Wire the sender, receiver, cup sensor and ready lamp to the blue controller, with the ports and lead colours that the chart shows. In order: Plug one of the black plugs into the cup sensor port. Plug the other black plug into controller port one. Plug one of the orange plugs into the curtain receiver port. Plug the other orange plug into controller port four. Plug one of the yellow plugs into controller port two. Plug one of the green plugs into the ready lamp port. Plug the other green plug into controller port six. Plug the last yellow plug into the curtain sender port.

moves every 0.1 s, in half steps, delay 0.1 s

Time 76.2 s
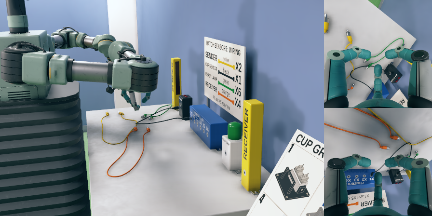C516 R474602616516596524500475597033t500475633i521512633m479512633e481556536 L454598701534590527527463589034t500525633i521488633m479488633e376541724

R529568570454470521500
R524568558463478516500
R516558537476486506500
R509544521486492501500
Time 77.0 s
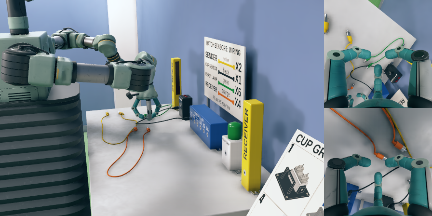C516 R480619629501600496481504598033t500475633i521512633m479512633e474560560 L454598701534590527527463589034t500525633i521488633m479488633e376541724

hold
R499512492
R501526486
R502542478
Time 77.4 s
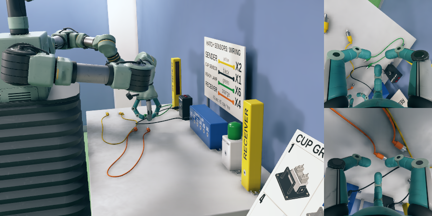C516 R480621628501600497481504598033t500475633i521512633m479512633e474561560 L454598701534590527527463589034t500525633i521488633m479488633e376541724

R502548478502498502500
R499550482
R499546488
R499538492
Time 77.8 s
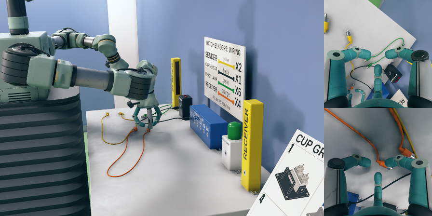C516 R480629625500600497480503598033t500475633i521512633m479512633e473567557 L454598701534590527527463589034t500525633i521488633m479488633e376541724

R498530496
R498520498
R500514498
hold
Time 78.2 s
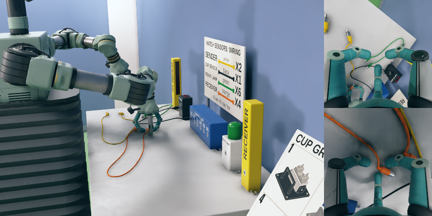C516 R481633625500600497480503598033t500475633i521512632m479512632e473570557 L454598701534590527527463589034t500525633i521488633m479488633e376541724

R498504496i501500500
Ri501500501m499500501
hold
hold
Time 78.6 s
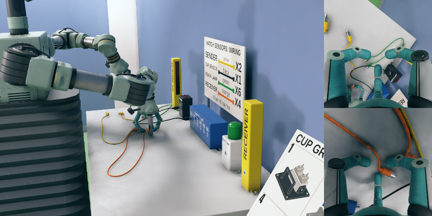C516 R481633625500600498480502598032t500475633i521512632m480512632e473571557 L454598701534590527527463589034t500525633i521488633m479488633e376541724

hold
Rm498500502
Ri502500502
hold
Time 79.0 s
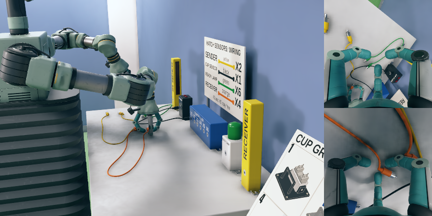C516 R481633625500600498480502598032t500475633i520512632m480512632e473571557 L454598701534590527527463589034t500525633i521488633m479488633e376541724

Rm498501502
Ri502501502
hold
Ri503501502m497501502
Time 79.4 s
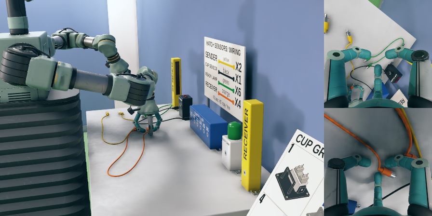C516 R481633625500600498480502598032t500475633i520512632m479512632e473571557 L454598701534590527527463589034t500525633i521488633m479488633e376541724

hold
Rt500506500i496497501m503498501
R498500496t500512500i491494501m509494501
R498498496t500512500i490494501m510494501
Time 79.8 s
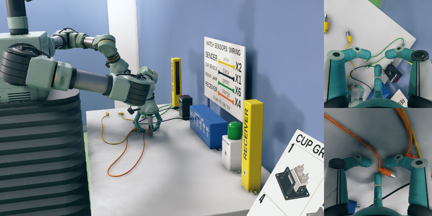C516 R481633625500600498480502598024t500481633i517510632m482510632e473571557 L454598701534590527527463589034t500525633i521488633m479488633e376541724

Rt500502500i498499500m503499500
Rt500505496i491495494m509495494
Rt500511492i484491487m516491487
Rt500515490i480489484m519489484
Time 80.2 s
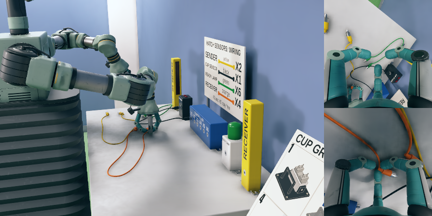C516 R481634625500600497480503598005t500490629i510504630m491504629e473571557 L454598701534590527527463589034t500525633i521488633m479488633e376541724

Rt500510494i484492488m515492489
R498494498t500505497i489495493m511496494
R498488498t500502500i493497497m506500499
R498482498t500500501i495498498m504502500
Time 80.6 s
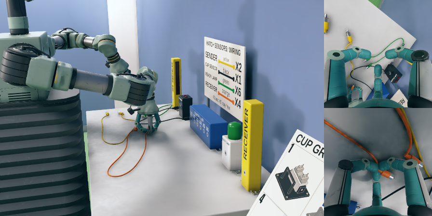C516 R481633625500600497480503598002t500492629i509504630m491501629e473570557 L454598701534590527527463589034t500525633i521488633m479488633e376541724

R498474498t500500501i495498498m504502500
R498470496i496499498m504502500
R498464496t500499501i497500499m502502501
R498462496t500498501i498501500m501503501
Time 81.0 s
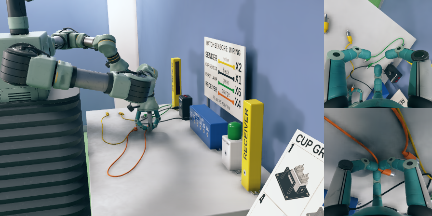C516 R481629625500600497480503598004t500491631i510504632m490503631e474567556 L454598701534590527527463589034t500525633i521488633m479488633e376541724

R498462498m501502501
R498466498t500499501i498500499
Rt500499501i499501499m501501500
R498488498m501501500
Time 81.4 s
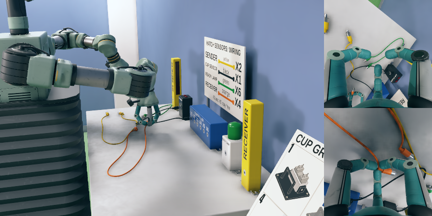C516 R480624625500600497480503598007t500489632i510505633m489505632e475564556 L454598701534590527527463589034t500525633i521488633m479488633e376541724

Re496508506
Ri498500499m502501500
hold
Rm502501500
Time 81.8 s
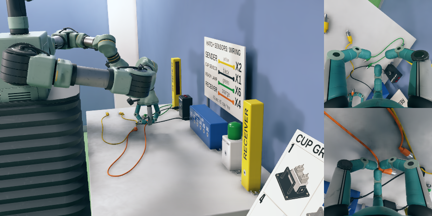C516 R481624625500600497480503598008t500489632i511506633m490506633e474564556 L454598701534590527527463589034t500525633i521488633m479488633e376541724

hold
R500492494i497499498
R501486488
R508474468500504498500
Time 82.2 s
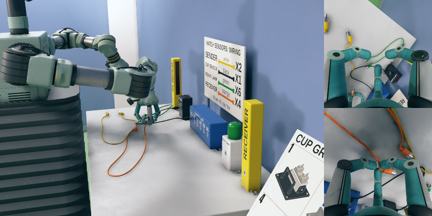C516 R481623625500600497480503598008t500489632i511506633m490506633e475564556 L454598701534590527527463589034t500525633i521488633m479488633e376541724

R516464445500506498500i496499497
R528460416502512494500m502500499
R536462390507518490500
R539470376511526485500i496498498m503500499
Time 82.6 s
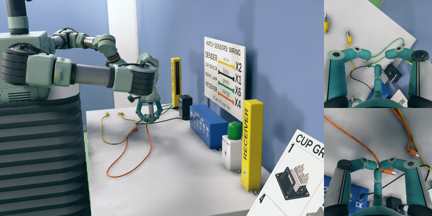C516 R485618614503600498486502599007t500489632i511506633m490506633e479559544 L454598701534590527527464589034t500525633i521488633m479488633e376541724

R539476370517534479500e516498353
R539482372522538473500e503512346
R537486376526540468500
R534488378528542466500i495498497
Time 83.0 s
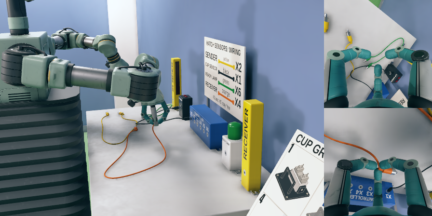C516 R492614593518598508506491599007t500489632i510506633m490506633e480560518 L454598701534590527527463589034t500525633i521488633m479488633e375541724

R534490380530544466500
R536492380528546472500
R538494378524546478500
R540496378519548485500i495499497
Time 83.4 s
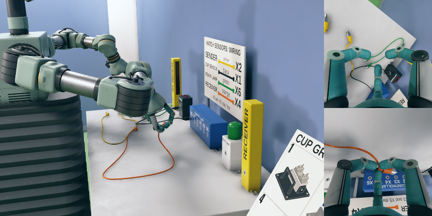C516 R498613573537591516528473592007t500489632i510505633m490505633e474563494 L454598701534590527527463589034t500525633i521488633m479488633e375541724

R541496376515548491500m504500499e451508402
R543496377510550499500
R543498377508550503500
R544498379503550508500m504500498
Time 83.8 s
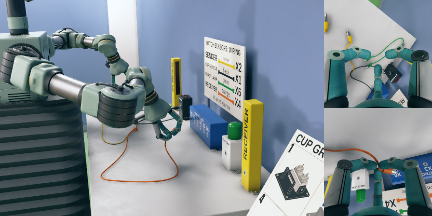C516 R504613556544589512548466581007t500489632i510505633m490505633e467564481 L454598701534590527527463589034t500525633i521488633m479488633e375541724

R544500381501550516500
R548498383497550522500
R548500385494548528500
R550502385492548530500i494499496
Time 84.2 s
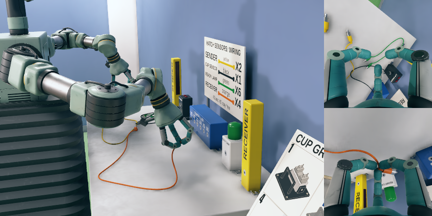C516 R513613533535593498575473561007t500489632i510505633m490505633e461559471 L454598701534590527527463589034t500525633i521488633m479488633e375541724

R552504385490546531500
R554508383490544527500
R558512384492542524500
R562520386493536516500
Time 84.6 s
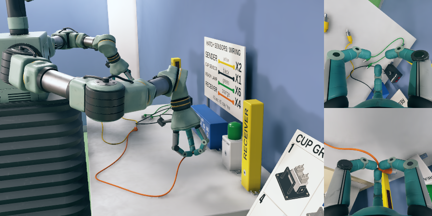C516 R521615514517598487591489540007t500489632i510505633m490505633e462556471 L454598701534590527527463589034t500525633i521488633m479488633e375541724

R566524390495530510500
R565530406496522504500m504501497
R561534428
R547532455i494500496
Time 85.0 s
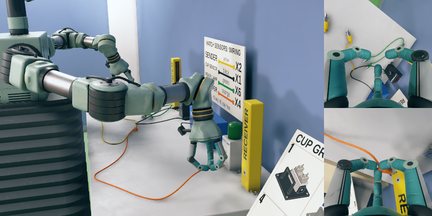C516 R532620497510598483596495526007t500489632i510505632m490506632e464557474 L454598700534590527527463589034t500525633i521488633m479488633e375541724

R534524478500502498500
R517514491m505500499
hold
hold
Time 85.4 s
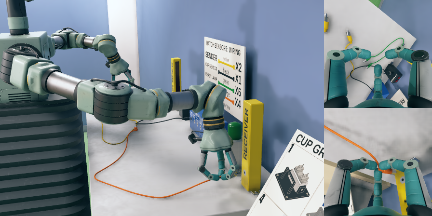C516 R537624494510598483597494525007t500489632i510506632m490506632e465560477 L454598700534590527527463589034t500525633i521488633m479488633e375541724

Ri494499497
hold
Ri494499497
hold
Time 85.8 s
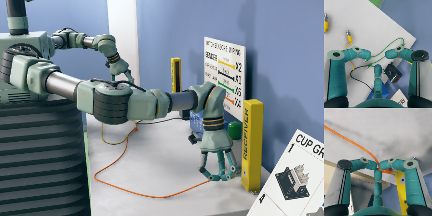C516 R537624494511598483597494525007t500489632i510506633m490506633e465560476 L454598700534590527527463589034t500525633i521488633m479488633e375541724

hold
R498496502
hold
Rm505499498
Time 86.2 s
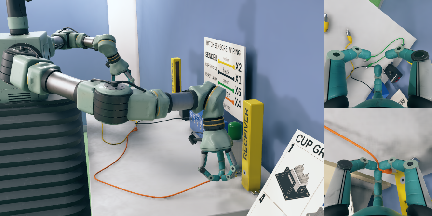C516 R537624494511598483597494525007t500489632i510506633m490506633e465560477 L454598700534590527527463589034t500525633i521488633m479488633e375541724

hold
hold
R502496500503506492500
R506494500503514484500
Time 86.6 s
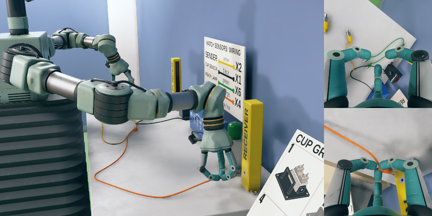C516 R537624495511598483597493525007t500489632i510506633m490506633e465560476 L454598700534590527527463589034t500525633i521488633m479488633e375541724

R508492501506520476500
R508492503506522476500
R508494503505516480500
R510496503
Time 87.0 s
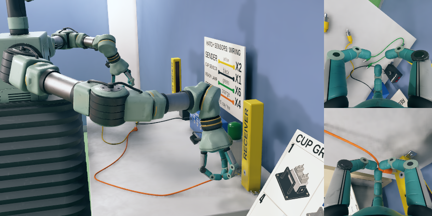C516 R539623495521596484597481513007t500489632i510506633m490506633e463560473 L454598700534590527527463589034t500525633i521488633m479488633e375541724

R512496503i494499496
R512498505
R512498505
R510498503i493499496
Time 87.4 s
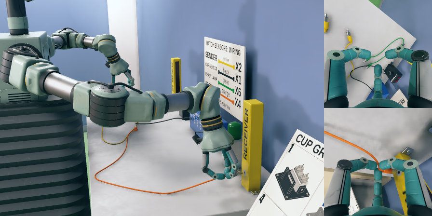C516 R541623496523596484597479512007t500489632i510506633m490506633e464560474 L454598700534590527527463589034t500525633i521488633m479488633e375541724

R508496501m505499498
R508496501
R512496503
R518496505
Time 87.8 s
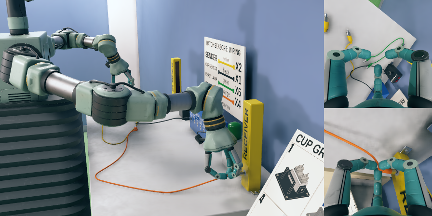C516 R543623496523596484597479512006t500489632i510505633m490505633e464560475 L454598700534590527527463589034t500525633i521488633m479488633e375541724

R528496508
R534496508
R530496508i494503497
R520494505i495504498
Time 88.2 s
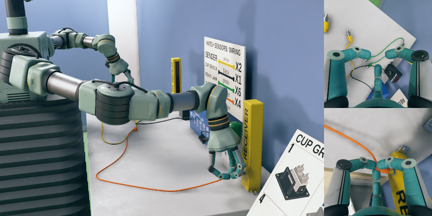C516 R546623496523596484597479512006t500487633i509500631m490502632e467561479 L454598700534590527527463589034t500525633i521488633m479488633e376541724

R502496502t500502499i495505498m505504498
R492496499t500503499i496506499m505505499
R482496497i496507499m505506499
R476494496t500503499i496507499m506506499
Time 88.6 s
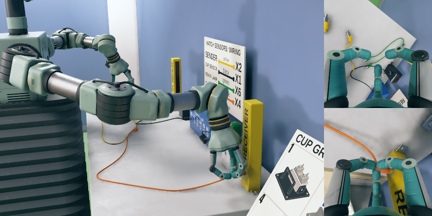C516 R546623496523596484597479512006t500488633i510502631m490503632e467561479 L454598700534590527527463589034t500525633i521488633m479488633e376541724

R480494497i495508499m506506499
Rt500501500
R492496499t500499500m506501497
Rm506499497
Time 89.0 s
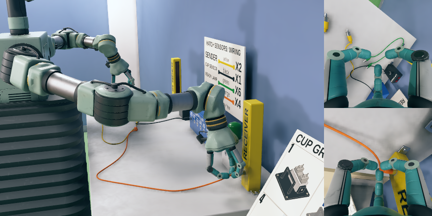C516 R544623496523596484597479512009t500490632i510509633m490510634e465561476 L454598700534590527527463589034t500525633i521488633m479488633e375541724

Ri494500497
Rm506497496
Ri494499498
Ri494498497m507496495
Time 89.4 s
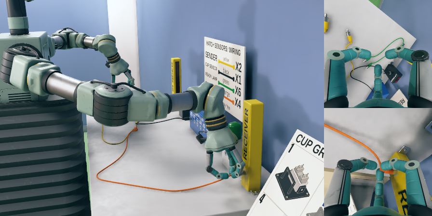C516 R543623496523596484597479512010t500489632i510509633m490510634e465561476 L454598700534590527527463589034t500525633i521488633m479488633e375541724

Ri494497497m507495495
Ri494497497
Ri494496497m507494495
Rm507494494
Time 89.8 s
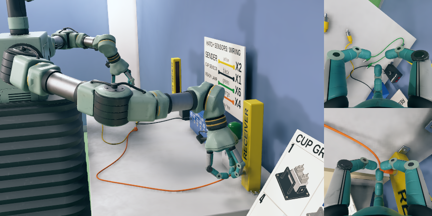C516 R544623496523596484597479512009t500489632i510508633m490509634e465561476 L454598700534590527527463589034t500525633i521488633m479488633e375541724

Ri494496496m506493494
Ri494496496m506493494
Ri494495496
Rm507495495
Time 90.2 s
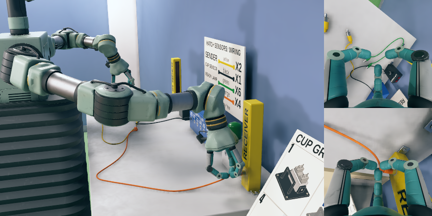C516 R544623496523596484597479512007t500489632i509507633m490505632e465561476 L454598700534590527527463589034t500525633i521488633m479488633e375541724

Rt500495501i498497496m502498496
Rt500492500i503500496m498501496
R492498497t500493500i504500496m497502497
Ri504500497m496503499
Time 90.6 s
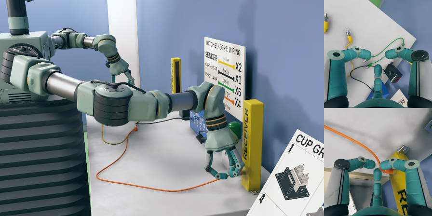C516 R543623496523596484597479512013t500482632i512508631m489505629e465561476 L454598700534590527527463589034t500525633i521488633m479488633e375541724

Ri504501499m495503502
Ri503502501m496503503
Ri502502503m497502503
hold
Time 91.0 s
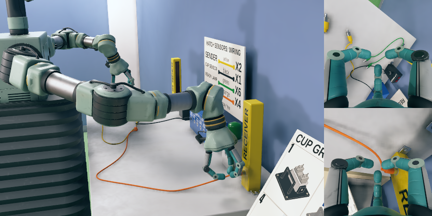C516 R543623496523596484597479512021t500481632i516509631m484509631e465561476 L454598700534590527527463589034t500525633i521488633m479488633e375541724

Ri501501502m499501501
R494494500t500494500i505503501m495503501
R488488501
R471474510
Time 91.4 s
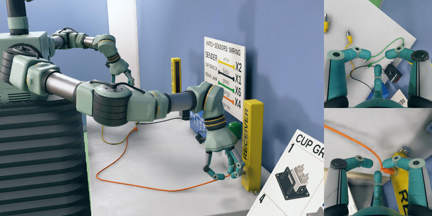C516 R543622496523596484597479512029t500477632i519511633m481511633e465560476 L454598700534590527527463589034t500525633i521488633m479488633e375541724

R450460527498498500500
R428450555498492500500m499501500
R412450584498484502500
R404456610500474500500
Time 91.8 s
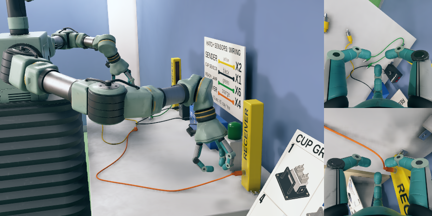C516 R533616503524596484596478516033t500475632i521512633m479512633e462557471 L454598700534590527527463589034t500525633i521488633m479488633e375541724

R405464624500466496500
R409474630503458492500
R415482632505452486500
R419486631507446482500
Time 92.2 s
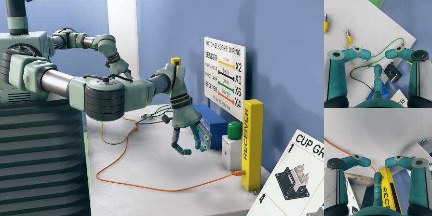C516 R519611525531595490590474536033t500475632i521512633m479512633e462556471 L454598701534590527527463589034t500525633i521488633m479488633e375541724

R421490629507444478500
R423492629507444480500
R425496629505444482500
R429496631501442488500
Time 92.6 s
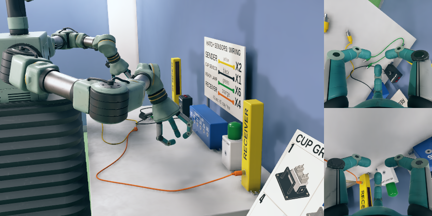C516 R507610547542590506570463561033t500475632i521512633m479512633e465559475 L454598700534590527527463589034t500525633i521488633m479488633e375541724

R431498634497442492500
R431498634492442497500
R433500636488442501500
R433500634483444509500
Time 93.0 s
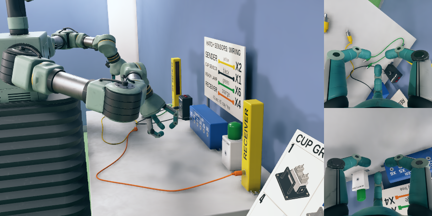C516 R496610570541590516545464582033t500475632i521512633m479512633e472562490 L454598701534590527527463589034t500525633i521488633m479488633e376541724

R437500634477446516500
R437502632472448524500e541478659
R439502632468450530500e530476670
R439506632466452532500e516480678
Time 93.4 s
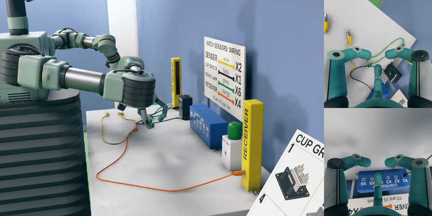C516 R486611592526596513521481596033t500475632i521512633m479512633e480558515 L454598701534590527527463589034t500525633i521488633m479488633e375541724

R439506634468454534500e499486684
R436510638472456530500
R434516638478460527500
R435522632485468519500
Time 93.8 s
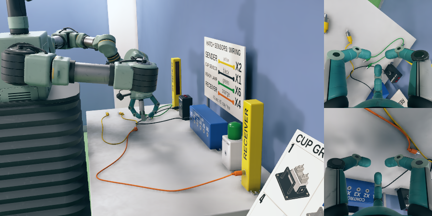C516 R475613615506600500497500600033t500475632i521512633m479512633e479556545 L454598701534590527527463589034t500525633i521488633m479488633e376540724

R442528616491476511500
R454528589498486506500
R468526556500492502500
R484516529
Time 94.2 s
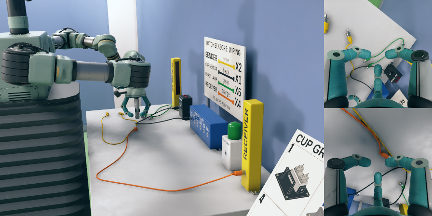C516 R467618632500600496486504599033t500475632i521512633m479512633e473559564 L454598701534590527527464589034t500525633i521488633m479488633e376540724

R493508510e489518515
hold
hold
hold
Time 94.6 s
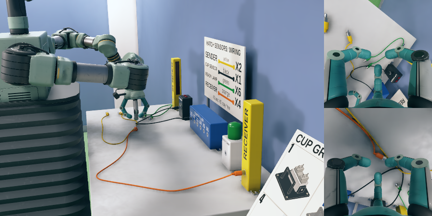C516 R466619634500600496485504599033t500475632i521512633m479512633e471561566 L454598701534590527527463589034t500525633i521488633m479488633e376541724

hold
hold
hold
R498496496
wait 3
R499508484t500505500i496498500m504498500
R500520474i495497500m505497500
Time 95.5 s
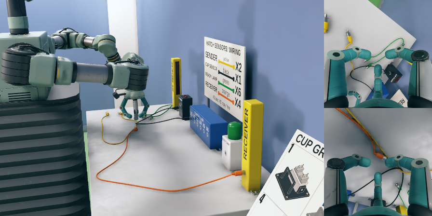C516 R466619634501600496485504599033t500475632i521512633m479512633e472561565 L454598701534590527527463589034t500525633i521488633m479488633e376541724

R500534466502498500500t500505500
R502540468t500500499i498499499m502499499
R500542476t500504498i494496496m506496496
R501540486t500499500i498499499m502499499
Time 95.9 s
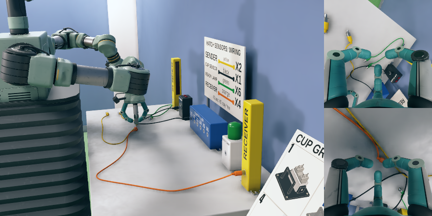C516 R467625629501600497485503599023t500480632i516510632m483510632e473566560 L454598701534590527527463589034t500525633i521488633m479488633e376541724

R496536494t500502499i495497497m505497497
R498530498t500500502i502501502m498501502
R498522498t500501501
R498514500
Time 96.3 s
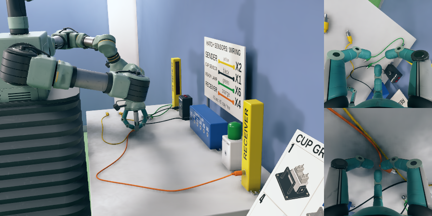C516 R467631628500600497484503599017t500481632i513508631m486508631e472570560 L454598701534590527527463589034t500525633i521488633m479488633e376541724

R498508502i502501501
R498506504
hold
hold
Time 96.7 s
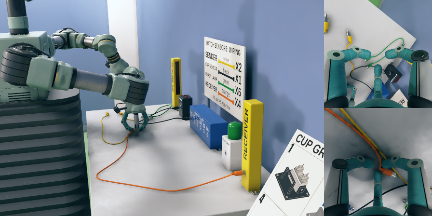C516 R467633629501600497484503599020t500482632i516508632m484509633e471571560 L454598701534590527527463589034t500525633i521488633m479488633e376541724

Ri501502501
Rt500504500i497500501m504498500
Rt500505500i496500501
Rt500505500m504498500
